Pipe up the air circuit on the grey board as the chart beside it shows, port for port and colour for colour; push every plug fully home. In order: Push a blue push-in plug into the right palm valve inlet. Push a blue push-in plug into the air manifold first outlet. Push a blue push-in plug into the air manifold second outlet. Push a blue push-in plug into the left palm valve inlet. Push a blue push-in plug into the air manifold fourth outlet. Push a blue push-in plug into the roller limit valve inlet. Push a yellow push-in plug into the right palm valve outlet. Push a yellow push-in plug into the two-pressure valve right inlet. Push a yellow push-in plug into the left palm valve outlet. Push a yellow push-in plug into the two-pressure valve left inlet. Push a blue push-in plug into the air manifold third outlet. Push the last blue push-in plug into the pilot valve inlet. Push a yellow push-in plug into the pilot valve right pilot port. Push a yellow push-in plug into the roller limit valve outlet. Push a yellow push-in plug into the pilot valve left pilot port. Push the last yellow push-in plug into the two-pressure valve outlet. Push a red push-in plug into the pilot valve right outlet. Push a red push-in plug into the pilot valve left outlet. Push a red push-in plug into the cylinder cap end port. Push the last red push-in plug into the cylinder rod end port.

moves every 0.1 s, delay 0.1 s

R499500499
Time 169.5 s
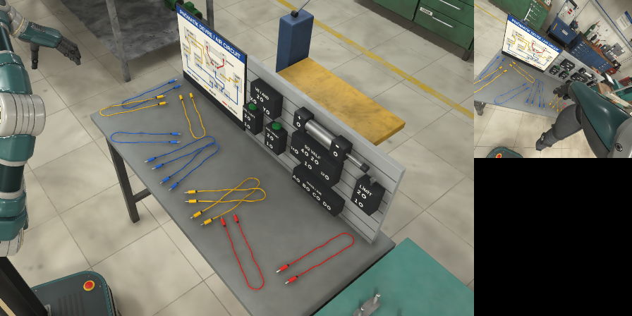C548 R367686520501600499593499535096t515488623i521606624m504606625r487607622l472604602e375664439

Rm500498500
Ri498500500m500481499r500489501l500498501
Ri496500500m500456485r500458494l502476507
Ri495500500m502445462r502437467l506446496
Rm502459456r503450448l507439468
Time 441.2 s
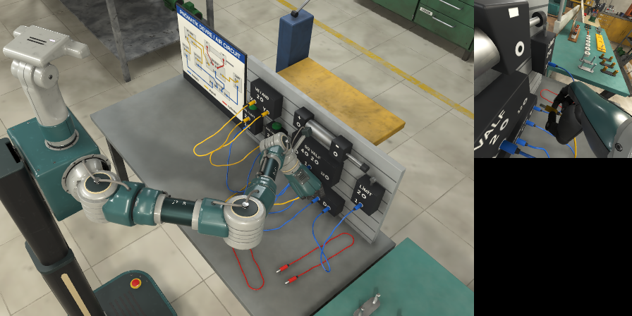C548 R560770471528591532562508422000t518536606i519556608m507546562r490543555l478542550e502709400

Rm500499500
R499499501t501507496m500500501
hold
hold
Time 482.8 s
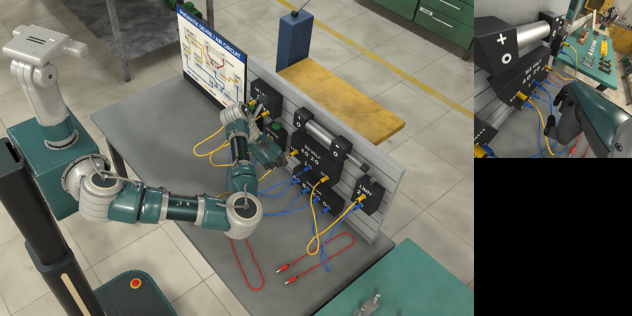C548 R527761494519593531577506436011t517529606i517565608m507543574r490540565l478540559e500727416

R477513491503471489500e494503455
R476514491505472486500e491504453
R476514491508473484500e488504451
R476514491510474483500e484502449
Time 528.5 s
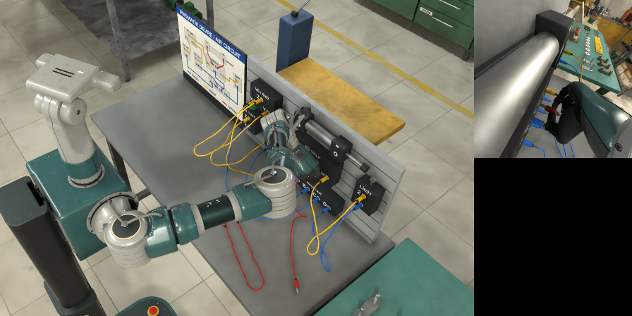C548 R557766486521594526561508421000t519536607i519556608m507545563r489543555l478542550e520700414

hold
Rt501509496i502490493
Rt501508496
hold
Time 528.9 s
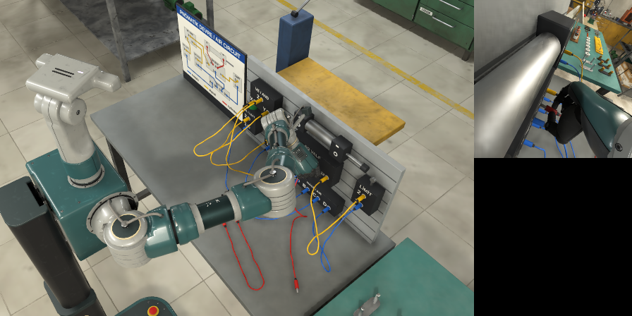C548 R557766486521594526561508421000t519536606i519556608m507545563r489543555l478542550e520701414

R499499501i502491494
R500499501
Rt501510496i502489493
Rt502512494i503488491
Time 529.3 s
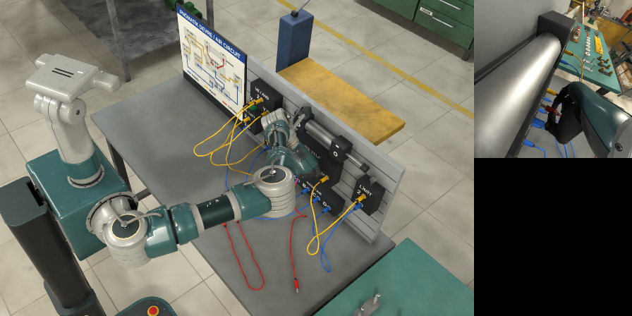C548 R557766486521594526561508421000t519536606i519556608m507545563r489543555l478542550e520701414

Rt502514493i502485489
Rt503516491i501484487
Rt503518490i503483487
Rt503519489i504482486
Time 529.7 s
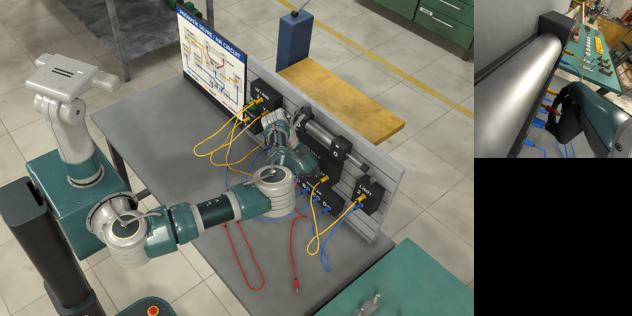C548 R557766486521594526561508421000t518536606i519556607m507545563r489543555l478542550e520701414

hold
R498499499
R496499498
R496495497t502516492i503484488
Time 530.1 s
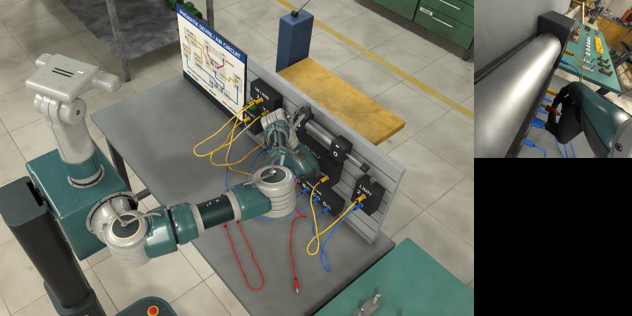C548 R557766486521594526561508421000t519536606i519556608m507545563r489543555l478542550e520701414

R496489499t502511495i503487491m500501499
R498489501t501507497i501490494
R499494502
R501499502
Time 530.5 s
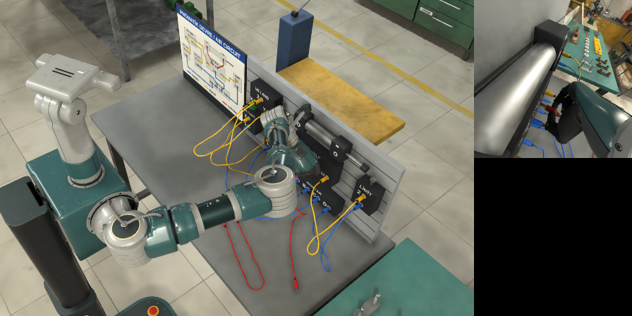C548 R556762486521594526561508421000t519536606i518556608m507546562r489543555l478542550e520699413

R501500502
R500500501
Rt501509496i502489493m500499501
Rt501512494i503488491
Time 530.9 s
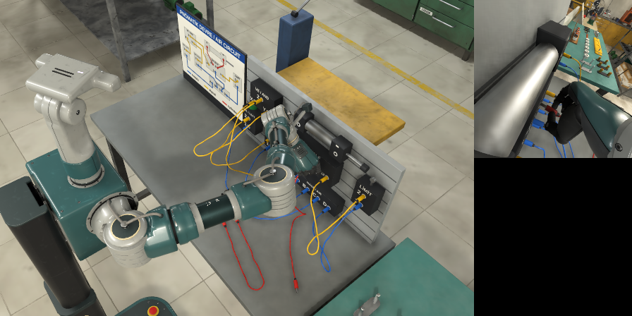C548 R557762486521594526561508421000t519536606i519556608m507546562r489543555l478542550e520699414

Rt502514493i503486489
Rt503516491i501483487
Rt503513494i503486490
Rt502511495i503488492
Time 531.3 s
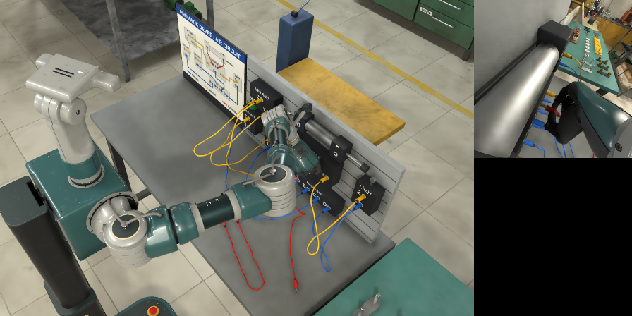C548 R557763486521594526561508421000t519536606i519556608m507545563r489543555l478542550e520699414

R497499498t502513494i503486491
R495500497t502515492i504485489
R495502498t501514494i503486490
R496504500t501509496i502490493m500501499
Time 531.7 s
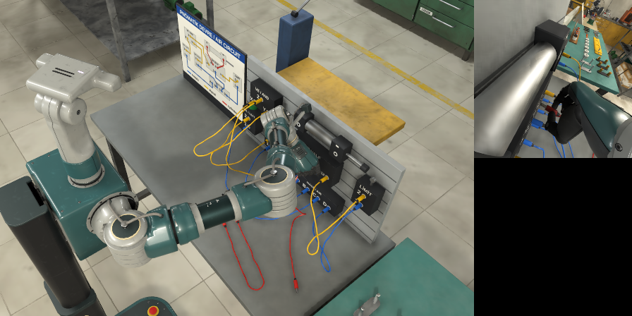C548 R556763486521594526561508421000t519536606i519556608m507545563r489543555l478542550e520699413

R499503502t501508497
R501501503
R501499502
R500499502
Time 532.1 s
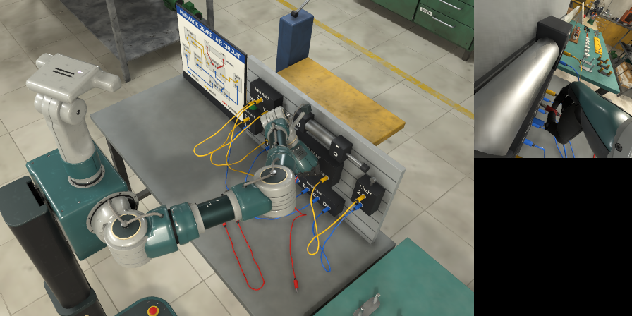C548 R556764486521594526561508421000t519536607i519556608m507546562r489543555l478542550e520700414

hold
Rt501509496m500499501
Rt501511495i503488491
Rt501513494i503486490
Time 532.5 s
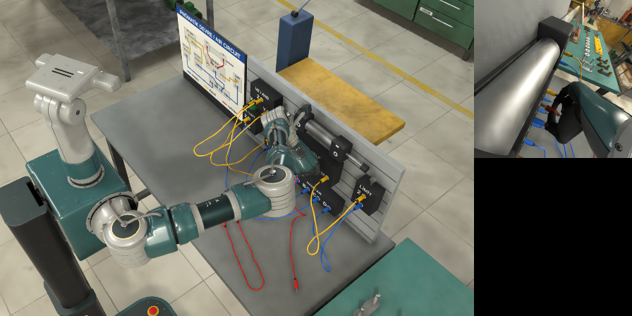C548 R556764487521594526561508421000t519536606i519556608m507545562r489543555l478542550e520700414

R499499500t502516492i504484488
R498499499t502518490i504482486
R495500497t502518489
R491499494t501514493i503485489
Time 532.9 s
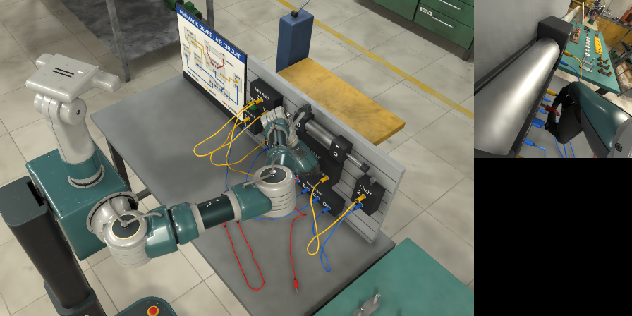C548 R556764486521594526561508421000t519536606i519556608m507545563r489543555l478542550e520700414

R488499492500500501500t501509496i502489492m500501499r500501499e502495494
R487499490t501507497i502490493r500501500
R486499489
R486499490t501508496
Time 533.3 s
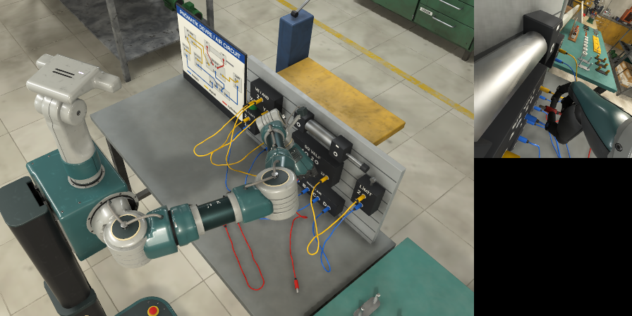C548 R552764483520594526561509421000t519535607i523556608m507546562r490544555l478542550e521699411

R488499492
R492500495
R494500497
hold
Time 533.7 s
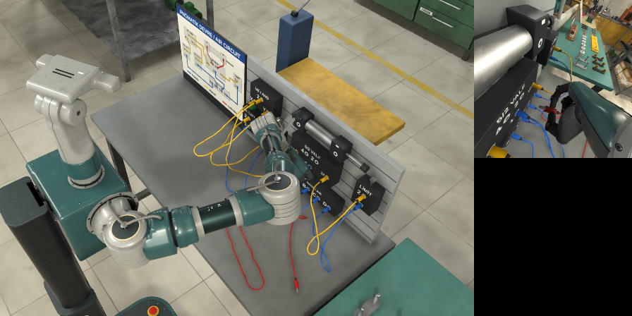C548 R548764480520594526561509421000t518535607i523556608m507546562r490544555l478542550e522698408

hold
Rt503509496i498490493m500499501r500499500
R498500498500497499500t502507497i497491494
R498500495500492499500i497493495
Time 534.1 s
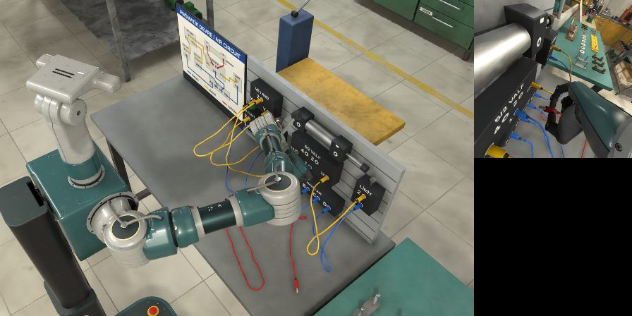C548 R548764479520594526561509421000t519535607i524556608m507545562r490543556l478542550e522698408

R497501490500485499500t502506497i498493496
R497502486500479499500t500505498i501495497
R497504482501473499500e507494459
R496505480501468499500t500506497i501494496
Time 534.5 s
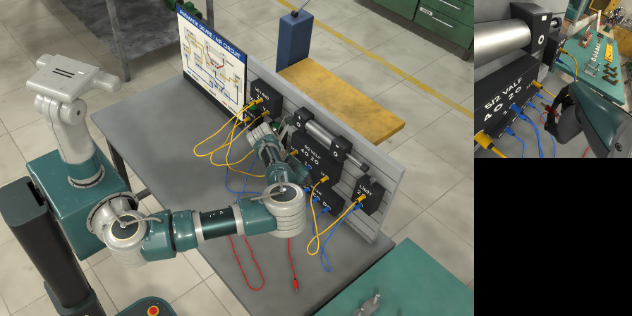C548 R547765475515594531578508439000t520535607i519556608m507545563r490543556l478542551e524698399

R495505478501465499500t500505498i501495497
R495506478501464499500t500504498
R495507478501464499500t500505498e495502444
R495510479501464499500t500506497i501494496e492502447
